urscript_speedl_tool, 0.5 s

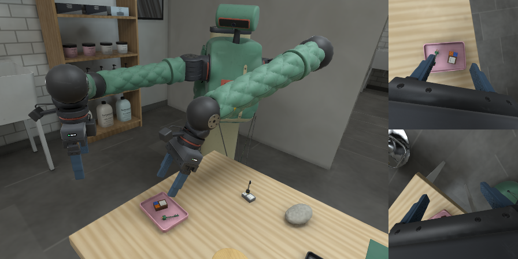R -276 370 527, 0 100 0, -30 0 95, 110. L -49 412 508, -41 89 -20, -43 0 90, 76. Camera 499, 3 44 90, 100 -6 0

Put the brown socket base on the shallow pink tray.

speedl(in_tool([0.000, 0.001, -0.001, 0.00, 0.00, 0.00]), a=5) # right
rq_move(0) # right
speedl(in_tool([-0.002, -0.020, -0.108, 0.00, 0.00, 0.00]), a=5) # left
rq_move(1) # left
